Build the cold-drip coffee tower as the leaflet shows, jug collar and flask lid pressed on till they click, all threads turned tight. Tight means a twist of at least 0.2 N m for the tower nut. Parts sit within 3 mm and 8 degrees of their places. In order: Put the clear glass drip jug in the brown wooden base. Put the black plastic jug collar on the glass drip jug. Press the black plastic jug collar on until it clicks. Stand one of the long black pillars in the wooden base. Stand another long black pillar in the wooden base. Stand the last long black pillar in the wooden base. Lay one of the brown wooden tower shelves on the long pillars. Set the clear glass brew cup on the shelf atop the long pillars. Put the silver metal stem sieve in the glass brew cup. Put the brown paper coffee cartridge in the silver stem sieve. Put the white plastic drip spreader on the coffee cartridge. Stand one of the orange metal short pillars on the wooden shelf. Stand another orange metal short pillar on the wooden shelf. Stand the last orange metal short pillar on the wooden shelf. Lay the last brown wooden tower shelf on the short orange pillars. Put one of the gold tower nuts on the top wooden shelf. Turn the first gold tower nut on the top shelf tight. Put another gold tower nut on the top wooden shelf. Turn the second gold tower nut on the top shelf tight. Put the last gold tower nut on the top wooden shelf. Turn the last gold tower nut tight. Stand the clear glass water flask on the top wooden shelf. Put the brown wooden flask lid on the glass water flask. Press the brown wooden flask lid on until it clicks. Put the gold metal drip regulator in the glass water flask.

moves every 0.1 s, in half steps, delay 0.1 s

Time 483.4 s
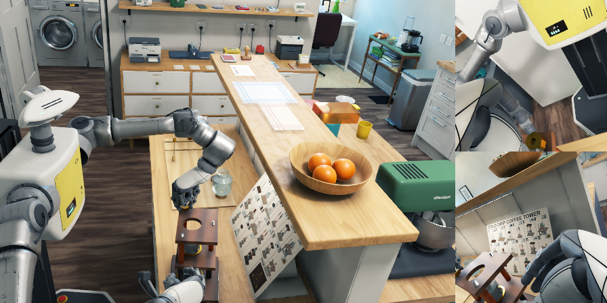C530 R484698431472550582595500532019t516533634i525569635m506568635r489569631e400716374 L480701506502600498592499538009t516467634i517432635m507452568r489454560e472671591

L498496502504546499500t500480494
Lt500480494
Lt500480493
Lt500480493
L498498502502498500500t500490497i501510497
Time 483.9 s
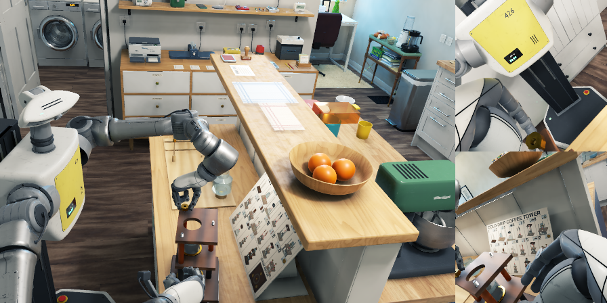C530 R484698431472550582595500532019t516533634i525569635m506568635r489569631e400716374 L480701506501600499600499499009t516467634i517432635m507452568r489454560e471665580

L498496502502496502500t500501500i500501500
L498494502502488502500i500499500
L498492502500478500500
L498492502500454498500t500501500i500499500e496490540
L497494504500420500500e493486572
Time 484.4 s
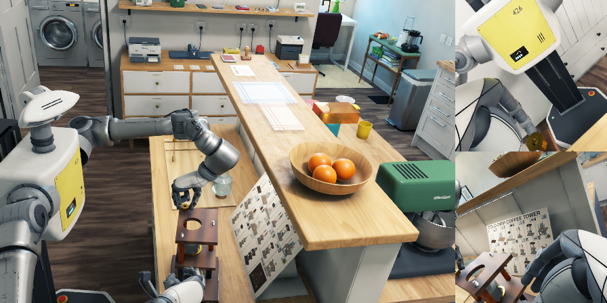C530 R484698431472550582595500532019t516533634i525569635m506568635r489569631e400716374 L480701506500600500600500508012t515469634i517430636m507452568r489454560e471665581

L497496506500398500500t499504500i500496500
L497498506498390500500t499504500i500497500e478476606
L497498504498386500500m500500501r500501501
L496496501496386499500t500501500m500501506r500502505e460448593
L496498501496390499500m500502508r500501506
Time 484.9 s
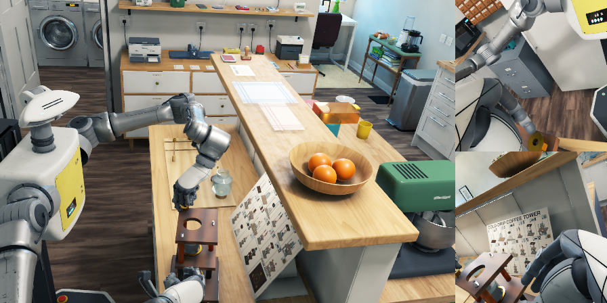C530 R484698431472550582595500532019t516533634i525569635m506568635r489569631e400716374 L481700506500600502558498582018t515473634i517426636m507452568r489454560e467658604

L495498503496396497500m500502508r500501506e447414553
L497498504496402497500m500500506r500501506e443400526
L495498503496404497500r500501505
L495498503498404500500
L495498503498400498500m499500502r500500502
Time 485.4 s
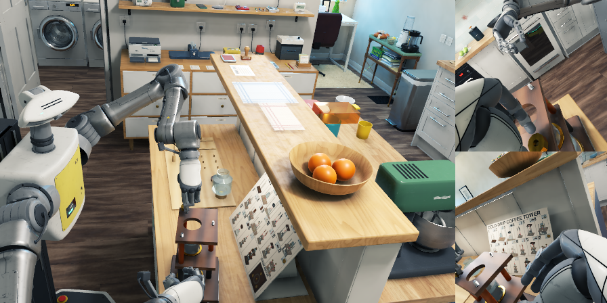C530 R484698431472549582595500532019t516533634i525569635m506568635r489569631e400716374 L481700506500600501468499595017t515473634i517426636m507453578r489456569e453636615

L498500502500394498500
L498498500500390498500e500456421
L498498500501388496500
L498498500501386496500e491448383
L498500502503386496500
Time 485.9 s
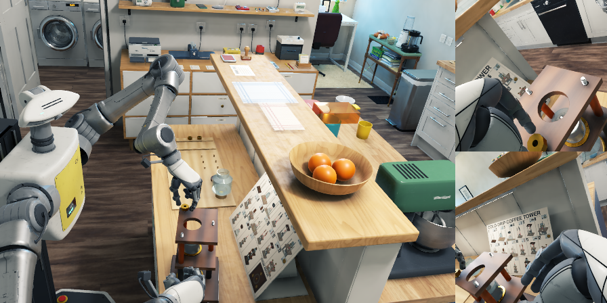C530 R484698431472550582595500532019t516533634i525569635m506568635r489569631e400716374 L480700506498600499404499528017t515473634i517426636m506454580r489456571e451624601

L497502504504386499500
L495504503504390499500e473470370
L496502501504424499500
L496498501504468499500
hold
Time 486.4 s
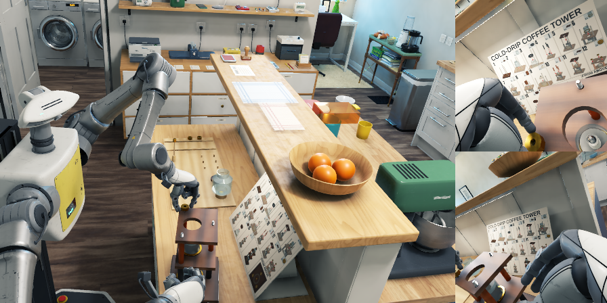C530 R484698431472549582595500532019t516533634i525569635m506568635r489569631e400716374 L480701506499600499420499440017t515473634i517426636m506454580r489456571e446615573

hold
L497498504500502498500t500498500i499502500
L498498502500504498500t501495500i500506500
L497498504500504500500t501495500
L497500504500504500500t501495500i500507500
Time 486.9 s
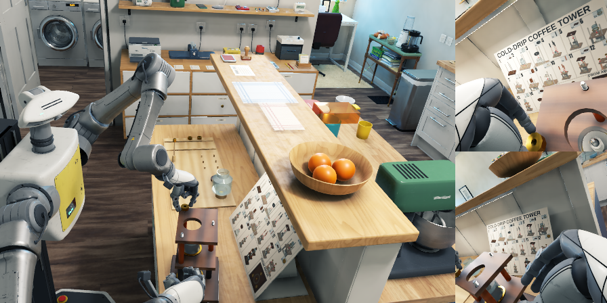C530 R484698431472550582595500532019t516533634i525569635m506568635r489569631e400716374 L480701506500600500421500439015t515471634i516428636m506454580r489456571e446615572

Lt501496500i500502499
L498498502500508500500t500496499i500507498
L498498502500534500500t501490497i502512496m500500497r500500497e504502527
L497498504500562500500t501486496i502517495
L497498504498588500500t501486496m500500496r500500497
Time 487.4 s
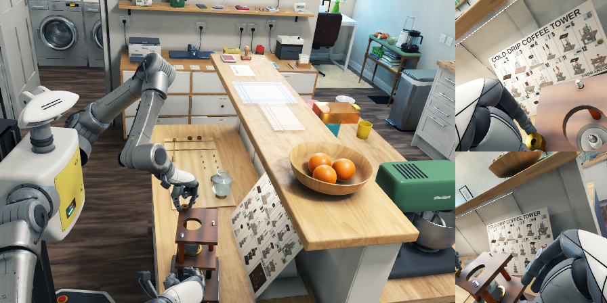C530 R484698431472549582595500532019t516533634i525569635m506568635r489569631e400716374 L480701506500600501414500448010t515468634i516431636m506453580r489456571e446615575

L497498504498604500500t501485496m500500497r500500497e522534611
L497498504498610502500t501485496i503516495m500500497r500500497
L495498503498612502500t501485495m500500497r500500497e517554616
L497498504498614502500t501485496m500500497r500499497
L497498504498612502500t501486496m500500497r500499497e504546581
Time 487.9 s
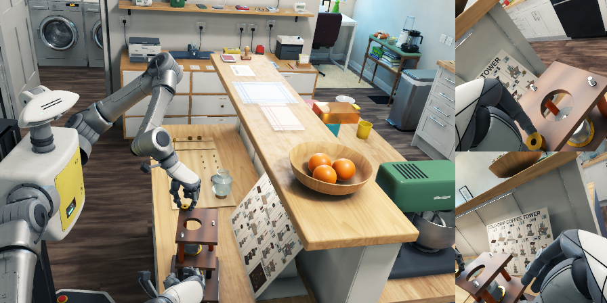C530 R484698431472550582595500532019t516533634i525569635m506568635r489569631e400716374 L480701506500600501407499536009t516467634i517432636m507453574r489456566e450623601

L497498504496602501500t501486496m500500497r500499497
L497498504496592501500t501487496m500500497r500499497
L498498502498588502500t500487496m500500497e533568521
L498498502498592502500t500487496m500499498r500499498e561622513
L497498504498598502500t501486496m500499498r500499499e570642492
